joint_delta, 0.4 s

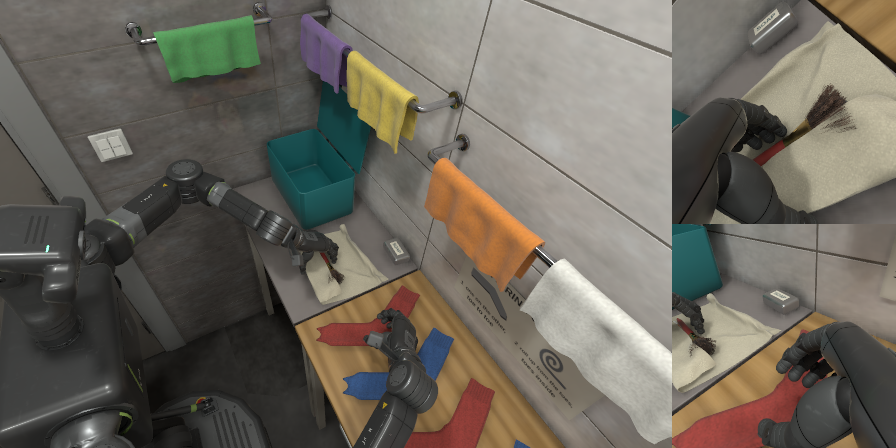R joints 69 41 -51 80 -77 59 -172, 589 -122 929, -24 64 -73, 89 45 11, 47, tips 15 16 124, 21 78 125, 4 78 125, -13 78 121, -28 80 109. L joints 91 43 -90 105 51 -72 68, 565 158 857, 1 1 -100, -100 0 -1, 82, tips 15 1 125, 21 -95 126, 4 -97 125, -12 -97 122, -28 -97 106. Torso joints 216. Base. Camera 310 -476 1755, 30 61 -73, 90 -44 0

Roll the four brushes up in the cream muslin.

R501500500501500500501501t500500500i500500500m500500500r500500500l500500500 L509495490491505504505492t500497500i500504500m500506500r500505500l500505502
